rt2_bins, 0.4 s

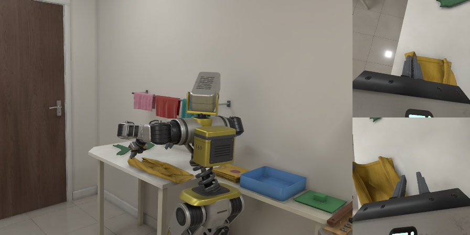R 597 -153 116, 56 11 -82, 21 -98 0, 28. L 643 93 66, 55 17 -82, 20 -98 -7, 3. Base. Camera -1170 910 649, 84 -53 -16, -53 -85 4

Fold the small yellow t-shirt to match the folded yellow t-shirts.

0 128 128 128 128 128 128 191 132 104 121 146 125 126 255 128 128 128
